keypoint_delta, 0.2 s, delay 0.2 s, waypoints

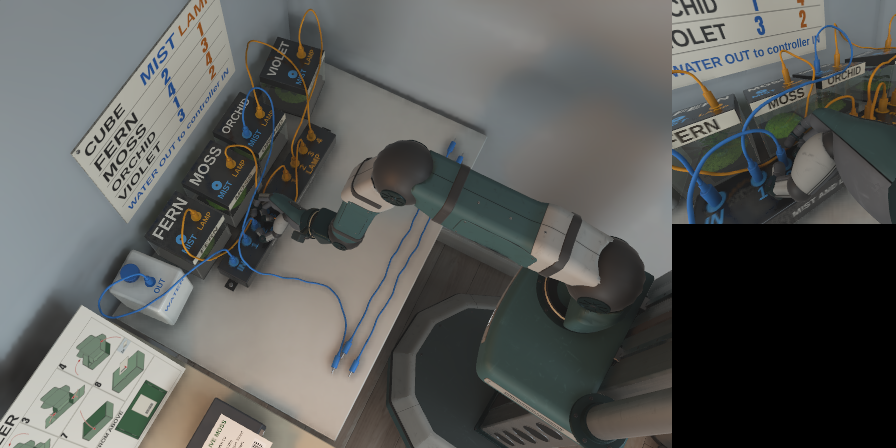R -163 1310 512, -78 58 -24, -31 -2 95, 15, tips 17 26 106, 17 69 108, 6 43 74. Base. Camera 1361, 1 93 37, 100 -2 0

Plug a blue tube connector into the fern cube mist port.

R511493503504499490497499510t498489503i498511503m500500500 B500500500
